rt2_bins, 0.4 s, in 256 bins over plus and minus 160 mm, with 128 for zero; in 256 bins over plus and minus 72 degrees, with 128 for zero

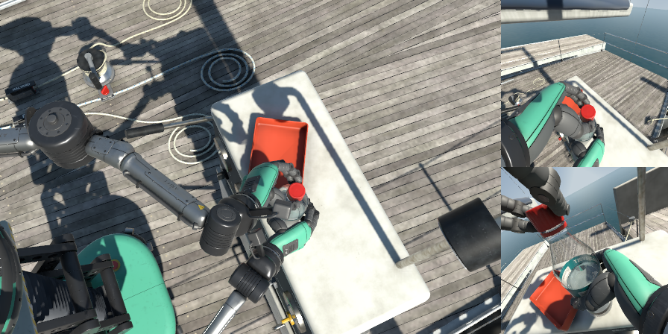R 659 -78 118, 29 82 -50, 94 -33 -1, 60, tips 16 5 124, 21 79 125, 4 82 125, -13 84 121, -28 78 109. L 648 -93 264, 58 -24 -78, -38 -93 1, 33, tips 15 -23 124, 24 -70 125, 7 -71 125, -10 -42 57, -22 -41 52. Camera 471 -287 1065, 14 32 -94, 91 -41 0

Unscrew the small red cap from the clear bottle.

0 127 129 128 128 128 137 134 128 128 128 128 128 128 128 128 128 128 128 128 128 128 128 129 130 128 128 128 77 134 128 134 128 128 123 128 127 124 128 128 128 132 128 129 133
